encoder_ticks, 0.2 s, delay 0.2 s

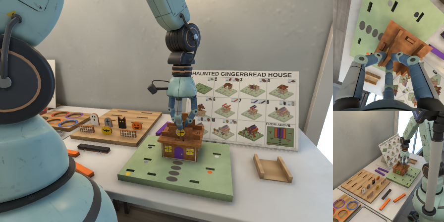R joints 32 17 125 2 36 -35, 295 -209 138, -8 0 -100, 100 0 -8, 7, tips 0 -15 146, 8 6 144, -8 7 144. Torso joints 284. Base. Camera -217 -312 373, 90 26 -34, 27 -96 -2
2417,2238,3469,2074,2457,1655,7,0,-15,146,8,6,144,-8,7,144,284,0,0,2048

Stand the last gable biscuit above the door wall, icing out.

2416,2202,3464,2072,2499,1658,46,0,-35,146,29,17,146,-28,17,146,284,0,0,2048
